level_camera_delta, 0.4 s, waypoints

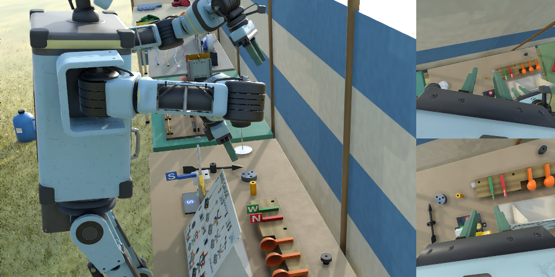R 22 700 1451, 35 94 5, 13 0 -99, 36. L 131 469 1646, 47 87 -17, -32 -1 -95, 36. Base. Camera 1644, -3 41 91, 100 7 0

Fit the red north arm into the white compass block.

R609589443499499499500 L500500500
